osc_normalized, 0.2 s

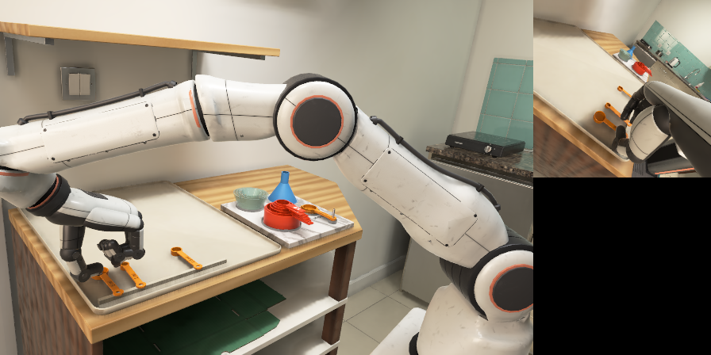R 597 306 921, 1 -13 -99, -2 -99 13, 5, tips 25 48 154, 26 85 157, 9 61 105, -14 57 94, -31 56 85. Base. Camera -15 648 1328, 60 -75 -30, -76 -64 9

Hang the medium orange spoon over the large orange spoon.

[0.035, -0.013, -0.033, 0.000, 0.000, 0.000, 0.93, 0.000, 0.000, 0.000, 0.000, 0.000, 0.000, 0.000, 0.000, 0.000, 0.000, 0.000, 0.000, 0.000, 0.000, 0.000, 0.000, 0.000, 0.000]
